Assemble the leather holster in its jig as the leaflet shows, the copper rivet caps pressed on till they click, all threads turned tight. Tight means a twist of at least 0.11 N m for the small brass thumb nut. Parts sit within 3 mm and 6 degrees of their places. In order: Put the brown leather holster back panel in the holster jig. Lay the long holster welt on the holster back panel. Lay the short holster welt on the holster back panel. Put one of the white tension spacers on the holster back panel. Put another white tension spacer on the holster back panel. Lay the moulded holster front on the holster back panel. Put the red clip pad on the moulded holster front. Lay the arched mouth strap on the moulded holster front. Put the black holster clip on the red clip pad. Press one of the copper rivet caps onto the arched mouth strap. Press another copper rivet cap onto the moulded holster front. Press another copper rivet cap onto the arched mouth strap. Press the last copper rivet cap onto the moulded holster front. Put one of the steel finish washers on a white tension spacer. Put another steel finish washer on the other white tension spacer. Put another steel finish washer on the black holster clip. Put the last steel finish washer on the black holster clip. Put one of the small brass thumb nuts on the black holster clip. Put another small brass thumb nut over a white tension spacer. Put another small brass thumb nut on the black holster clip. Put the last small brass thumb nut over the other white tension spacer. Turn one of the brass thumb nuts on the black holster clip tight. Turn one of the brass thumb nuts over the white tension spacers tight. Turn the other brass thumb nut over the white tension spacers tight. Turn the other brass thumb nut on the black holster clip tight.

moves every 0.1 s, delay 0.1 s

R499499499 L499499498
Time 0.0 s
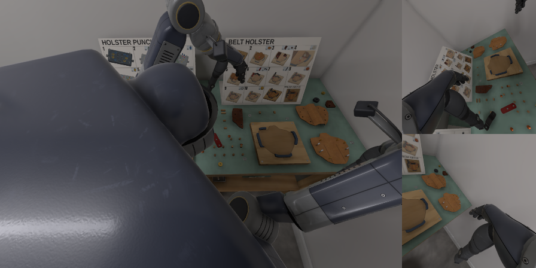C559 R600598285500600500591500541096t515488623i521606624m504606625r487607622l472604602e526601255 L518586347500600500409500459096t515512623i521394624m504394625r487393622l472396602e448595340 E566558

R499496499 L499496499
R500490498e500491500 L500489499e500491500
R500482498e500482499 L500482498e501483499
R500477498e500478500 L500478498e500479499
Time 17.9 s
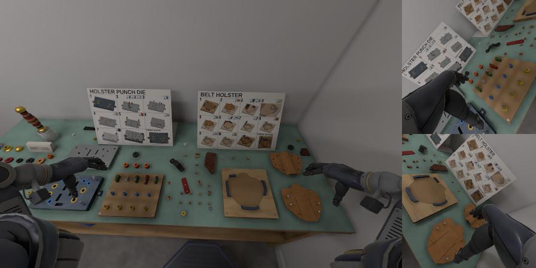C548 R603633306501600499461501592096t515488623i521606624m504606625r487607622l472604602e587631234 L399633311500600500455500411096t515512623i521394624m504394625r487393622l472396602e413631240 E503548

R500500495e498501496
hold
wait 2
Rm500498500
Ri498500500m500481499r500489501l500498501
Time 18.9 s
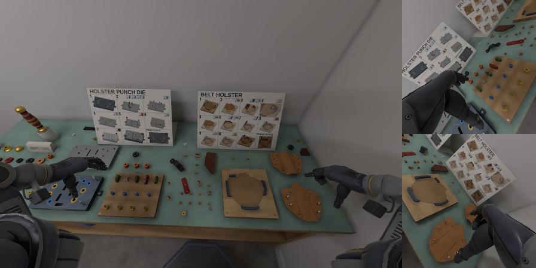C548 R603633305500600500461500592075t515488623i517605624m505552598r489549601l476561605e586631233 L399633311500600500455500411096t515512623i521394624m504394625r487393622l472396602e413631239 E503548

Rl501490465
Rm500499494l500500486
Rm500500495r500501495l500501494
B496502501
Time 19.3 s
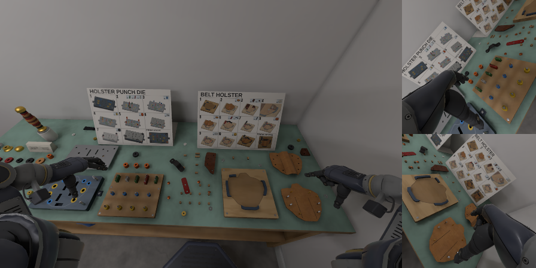C548 R603633305500600500461500592071t515488623i515605624m506543577r490539570l478538562e586631233 L399633311500600500455500411096t515512623i521394624m504394625r487393622l472396602e413631239 E503548

B485506501
L499499497500500500500 B470511501
B458516501
B451519502
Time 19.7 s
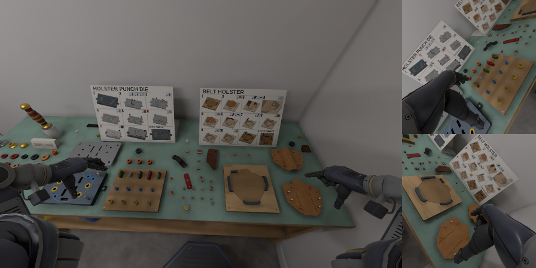C549 R603634303500600499461501592071t515488623i515606624m506543574r490540566l479539560e586631232 L398633310500600500455500411096t515512623i521394624m504394625r487393622l472396602e413631239 E503548

B450520502
B453519502
B460515502
B472511501
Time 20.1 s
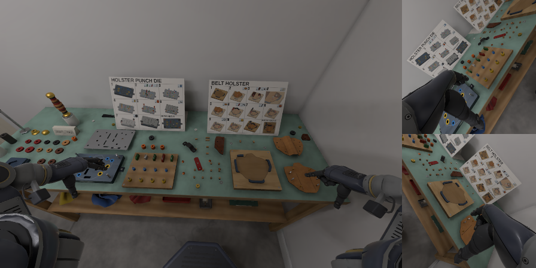C548 R604633305500600500461500592071t515488623i515606624m506543574r490540566l479539560e588631236 L399633312500600500455501411096t515512623i521394624m504394625r487393622l472396602e415631243 E503548

B487505500
hold
hold
hold
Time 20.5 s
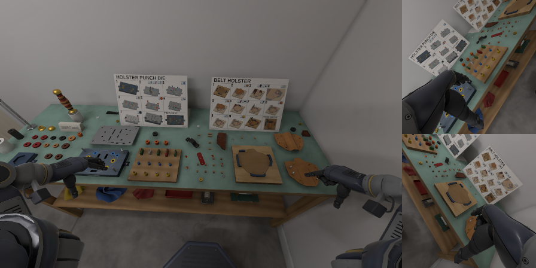C548 R604633305500600500461500592071t515488623i515606624m506543574r490540566l479539560e587631233 L399633312500600500455500411096t515512623i521394624m504394625r487393622l472396602e413631240 E503548

hold
hold
hold
hold
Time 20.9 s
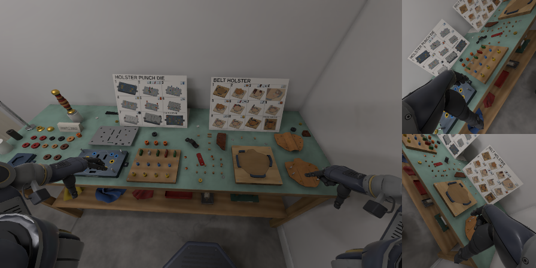C548 R603633305500600500461500592071t515488623i515606624m506543574r490540566l479539560e587631233 L399633311500600500455500411096t515512623i521394624m504394625r487393622l472396602e413631240 E503548

hold
R503506507500511500500t500505501i500495501
R506512514500523500500t500512501i500489501e479511508
R506515518501527500500t500513501i500488501e473513513
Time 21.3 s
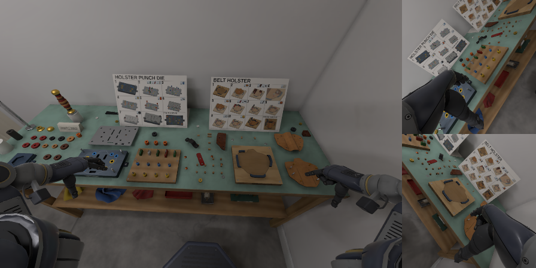C548 R604635307500600500472500596066t515491624i515602625m506543574r490540566l479539560e585632233 L399633311500600500455500411096t515512623i521394624m504394625r487393622l472396602e413631239 E503548

R506516519501529500500t500511498i500486493
R507517520500530499500t500510493i500487487
R509517521500530499500t500513484i500488483
R510517521500529499500t500510485i501490489
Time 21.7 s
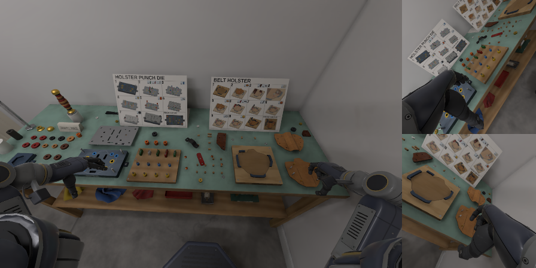C548 R607643316500600499516501599040t516508620i515582615m506543574r490540566l479539560e574636237 L399633311500600500455500411096t515512623i521394624m504394625r487393622l472396602e413631239 E503548

R511517521500528499500t501511489i502490495
R512515519501527499500t501511496i501490500
R512512516501523499500t501510498i501490500
R507506509501513499500t501509500i500495500
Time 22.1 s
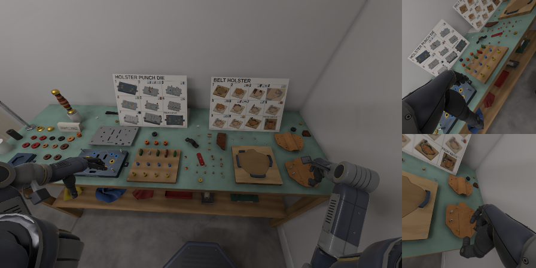C548 R612650325500600500555501584019t517522607i517569608m506543574r490540566l479539560e572637241 L399633311500600500455500411096t515512623i521394624m504394625r487393622l472396602e413631239 E503548

Rt500501500
R500500499500501500500t500502499i501493497m500500498r500500498l500500498
Rt501500500i500498500m500501500r499500500l501500500
Rt501503500m500500501r500500501
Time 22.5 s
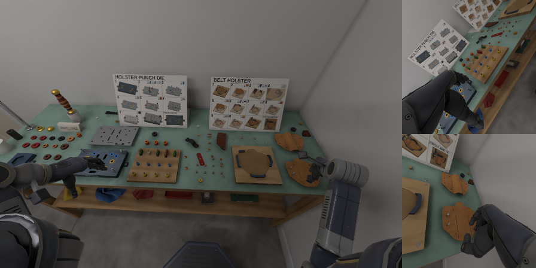C548 R613651327500600500561500579010t517527606i518562606m506543573r490540565l478539559e573637242 L399633311500600500455500411096t515512623i521394624m504394625r487393622l472396602e413631239 E503548

Rt501506498i501496499m500501500r500500499l501500500
Rt500502500i500501500m500500501r500501500l500500501
hold
Rr500500501
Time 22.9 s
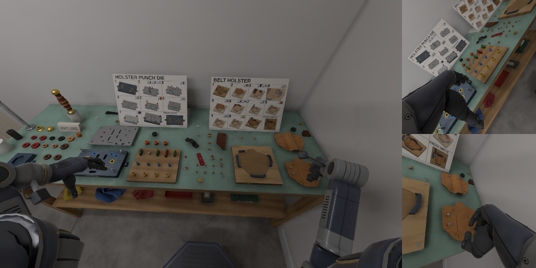C548 R613651327500600500561500579006t518531606i518562607m506544574r490540566l479539560e573637242 L399633311500600500455500411096t515512623i521394624m504394625r487393622l472396602e413631239 E503548

hold
Rt500499500
R500500498l500500499
hold
hold
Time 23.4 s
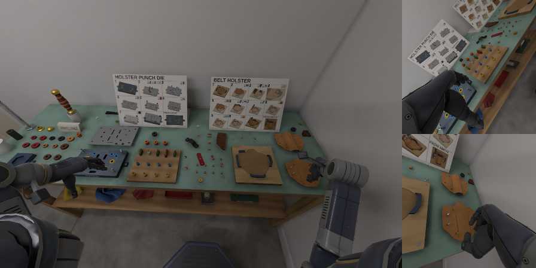C548 R613651327500600500561500579009t518530606i518564607m506543574r490540566l479539560e573637242 L399633311500600500455500411096t515512623i521394624m504394625r487393622l472396602e413631239 E503548

hold
R501511499503500498500
R501523499506500495500
R499529498507500495500
R499530499506500496500
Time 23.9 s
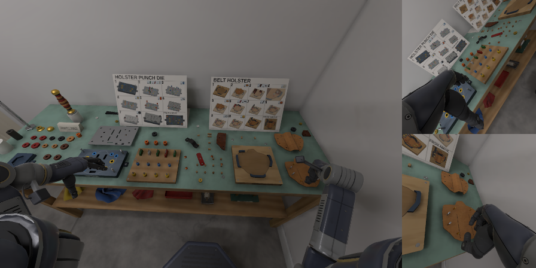C548 R613656327503600504561495579009t518530606i518564607m506543574r490540566l479539559e565639240 L399633311500600500455500411096t515512623i521394624m504394625r487393622l472396602e413631239 E503548

R500526499503500497500
R501519499
R501513499
R501508499
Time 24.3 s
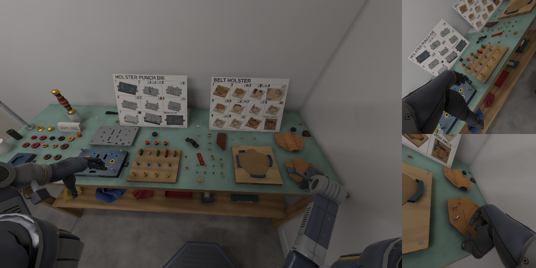C548 R614668327508599509560488579009t518530606i518564607m506543574r490540566l479539559e553640239 L399633311500600500455500411096t515512623i521394624m504394625r487393622l472396602e413631239 E503548

R500503499
hold
Rt500500501
Rt500503501i500496500
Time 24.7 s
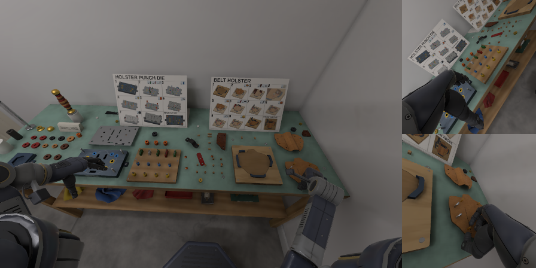C548 R614669327508599509560488579008t518530606i518564607m506543574r490540566l479539559e552640239 L399633311500600500455500411096t515512623i521394624m504394625r487393622l472396602e413631240 E503548

Rt500504501
Rt500504500i500495500
Rt500503500i500495500
R501501499i500498500
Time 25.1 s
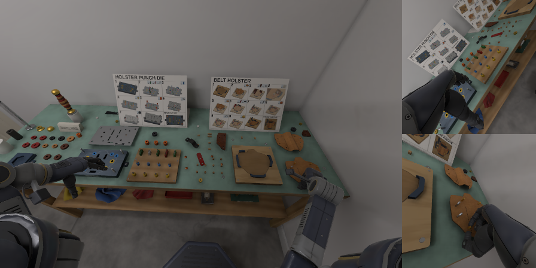C548 R614670327508599509560488579003t517534606i518560608m506543574r490540566l479539559e552640239 L399633311500600500455500411096t515512623i521394624m504394625r487393622l472396602e413631240 E503548

Ri500501500
Rt500502501
Rt500503501
hold
